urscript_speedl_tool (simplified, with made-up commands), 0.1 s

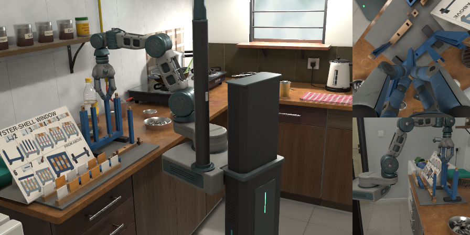R -349 451 1811, 1 100 0, -88 1 48, 6, tips 0 -12 157, 9 0 157, 0 13 158, -11 0 157. Base. Camera 1548, -1 30 95, 100 4 0

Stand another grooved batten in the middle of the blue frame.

speedl(in_tool([-0.005, 0.091, 0.011, 0.00, 0.00, 0.00]), a=5)
rq_move(255)
set_thumb([0.000, 0.000, 0.000])
set_index([0.000, 0.000, 0.000])
set_middle([0.000, 0.000, 0.000])
set_ring([0.000, 0.000, 0.000])
set_base([0.000, 0.000, 0.00])
